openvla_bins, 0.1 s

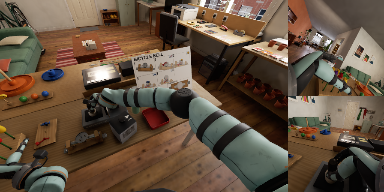R -279 53 603, -60 66 45, -27 -70 66, 37, tips 13 15 104, 18 64 105, 3 64 105. L -440 163 361, -60 -53 61, 78 -19 60, 81, tips 13 10 103, 18 -89 104, 3 -89 105. Base. Head -6 38. Camera 590, 2 -69 -72

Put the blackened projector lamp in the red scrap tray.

128 128 128 128 128 128 87 128 128 128 128 128 128 128 128 128 128 128 128 128 128 128 255 128 128 128 128 128 128 128 128 128 128 128 128 128 128
